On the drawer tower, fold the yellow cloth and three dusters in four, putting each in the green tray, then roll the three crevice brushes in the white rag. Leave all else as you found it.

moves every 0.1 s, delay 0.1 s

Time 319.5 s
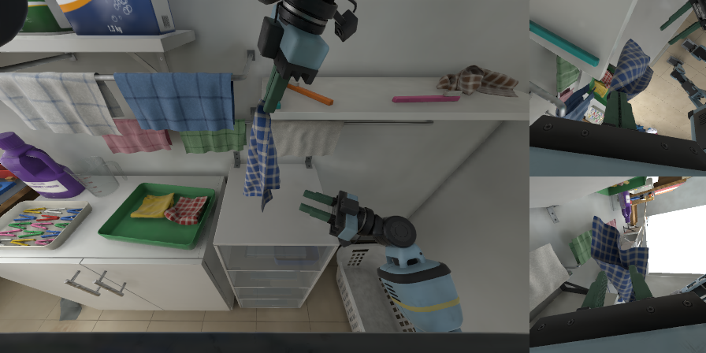C543 R521593322408488537463501407038e589627232 L498537331467593518522526406002e451492279 E500543

R490501489502511504500
R489501489502512504500
R488501490503512504500
R488501491503511503500
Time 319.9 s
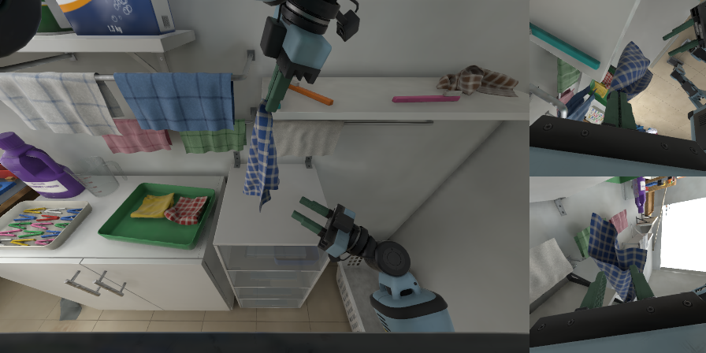C543 R517593317416482551448501415041e581630219 L499537332467593518522526406002e452493279 E500543

R486501491503511503500
R486501491503512503503
R485500491503512503500
R485500492503511503500
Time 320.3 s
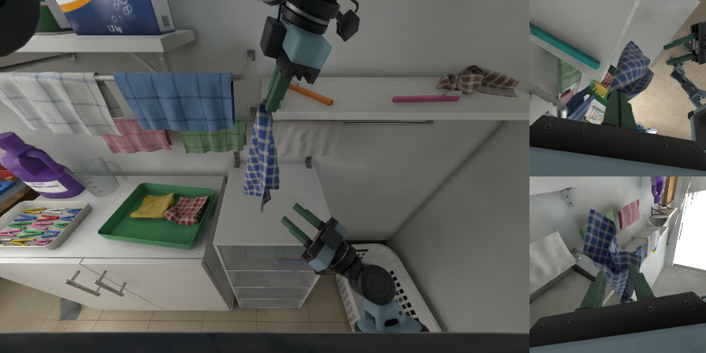C543 R511593313427475564434501425043e569631207 L499537332467593518522526406002e452493279 E500543

R491500495e492499489
R497501499500502501500e513501501 Le500498497
Re522501507
R498500499501502500500e514500504
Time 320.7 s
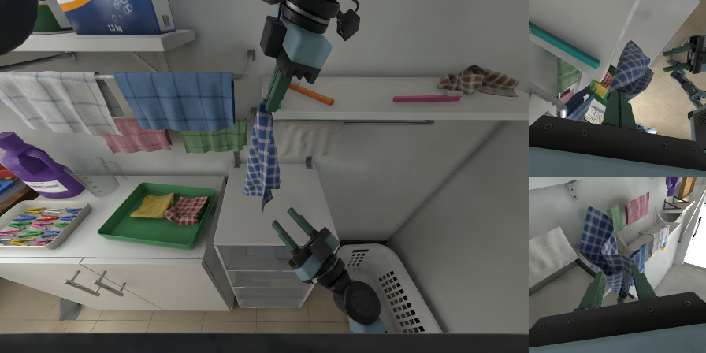C543 R507593311435472571426501433044e566630201 L499537331467593518522526406002e453492279 E500543

R490500496502506501500e492499492
R486500495502508502500e480498487
R491500497501505502500e494498495
Re512500504 L500500500
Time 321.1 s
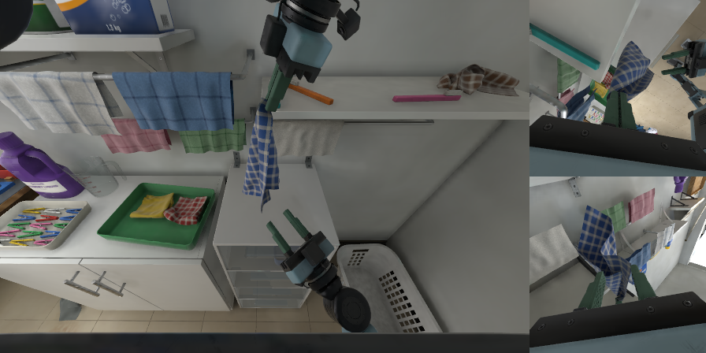C543 R504593310441469575421501438044e564629200 L499537331467593518522526406002e453492278 E500543

R501500500e519501509
R495500499501503501500e516501509
R488500497502507501500e520501515
R487501497502508501500e516501516
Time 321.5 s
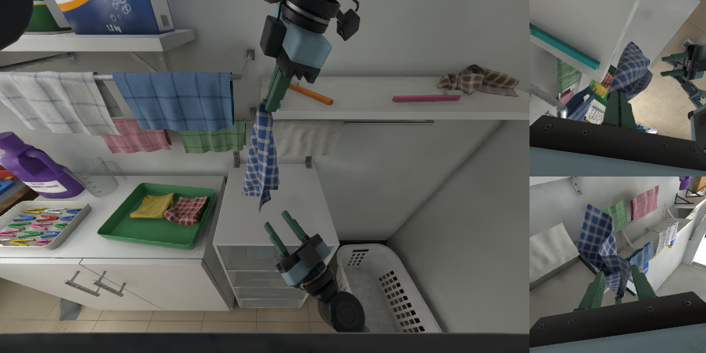C543 R502593309444467576420501441044e570630202 L499537331467593518522526406002e452492278 E500543

R490500497502507502500e505501510
R494499498e498501503
Re499501501
hold
